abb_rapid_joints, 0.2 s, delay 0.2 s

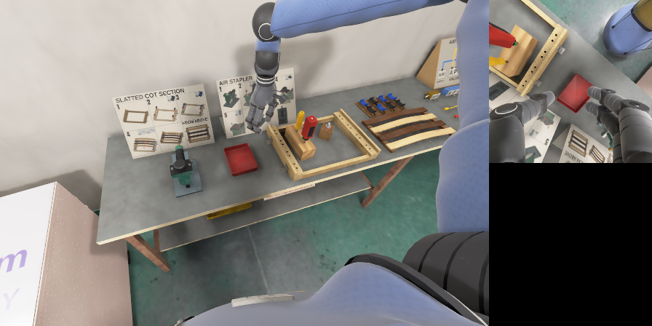R joints 110 43 -121 107 -70 8 27, 748 -287 277, 0 -1 -100, -57 82 -1, 57, tips 0 -40 177, 15 39 178, -15 39 178. Torso joints 842. Base. Head -17 51. Camera 131 -29 851, 60 -18 -78, -29 -96 0
MoveAbsJ [110.2,42.8,-121.1,106.6,-70.0,8.5,26.7], vmax, fine, tool0;
g_MoveTo 57.0;
Set_thumb [0.0,-40.3,176.9];
Set_index [15.2,39.2,177.9];
Set_middle [-15.2,39.2,178.0];
Set_torso [841.5];
Set_base [0.0,0.0,0.0];
Set_head [-16.7,50.9];

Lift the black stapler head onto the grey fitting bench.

MoveAbsJ [109.5,34.8,-119.7,108.1,-67.7,8.8,18.9], vmax, fine, tool0;
Set_thumb [0.0,-41.0,176.9];
Set_index [15.2,39.3,177.8];
Set_middle [-15.2,39.3,177.9];
Set_base [0.2,0.2,0.0];
